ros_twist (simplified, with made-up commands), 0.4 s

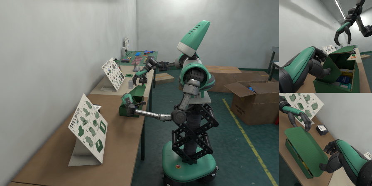R 465 -6 216, 11 5 -99, 91 39 12, 46, tips 15 16 124, 21 77 125, 4 77 126, -12 78 122, -28 79 109. L 510 176 154, 6 -83 -55, -45 47 -76, 31, tips 15 -23 124, 21 -70 126, 4 -70 125, -13 -70 121, -28 -72 109. Base. Camera 248 1503 824, 13 -90 -41, -99 -14 0

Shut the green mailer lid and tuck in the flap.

right_twist: {linear: {x: 0.011, y: 0.060, z: -0.094}, angular: {x: 0.06, y: -0.17, z: -0.43}}
right_gripper: {position: 0.046}
right_thumb: {thumb_x: 0.000, thumb_y: 0.000, thumb_z: 0.000}
right_index: {index_x: 0.000, index_y: 0.000, index_z: 0.000}
right_middle: {middle_x: 0.000, middle_y: 0.000, middle_z: 0.000}
right_ring: {ring_x: 0.000, ring_y: 0.000, ring_z: 0.000}
right_little: {little_x: 0.000, little_y: 0.000, little_z: 0.000}
left_twist: {linear: {x: 0.000, y: 0.000, z: 0.000}, angular: {x: 0.00, y: 0.00, z: 0.00}}
left_gripper: {position: 0.029}
left_thumb: {thumb_x: 0.000, thumb_y: 0.000, thumb_z: 0.000}
left_index: {index_x: -0.003, index_y: 0.000, index_z: -0.001}
left_middle: {middle_x: 0.000, middle_y: 0.000, middle_z: 0.000}
left_ring: {ring_x: 0.000, ring_y: 0.000, ring_z: 0.000}
left_little: {little_x: 0.000, little_y: 0.000, little_z: 0.000}
cmd_vel: {linear: {x: 0.000, y: 0.000}, angular: {z: 0.000}}
